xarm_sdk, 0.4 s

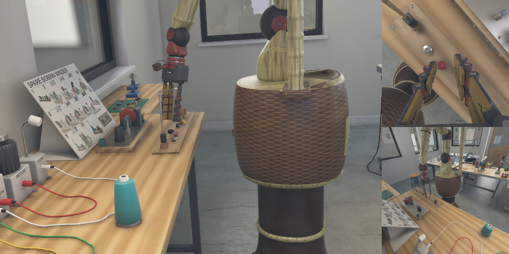R 407 94 88, 12 19 -97, 85 -53 0, 35. Base. Camera -76 1525 471, 27 -92 -28, -96 -26 -7
arm.set_servo_cartesian([407.2, 94.1, 88.4, 180.0, -12.9, 57.8])
arm.set_gripper_position(223)
base.move(0.0, 0.0, 0.0)

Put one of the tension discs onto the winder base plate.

arm.set_servo_cartesian([386.4, 144.9, 65.3, 180.1, -16.6, 61.4])
base.move(0.1, -0.2, 0.0)
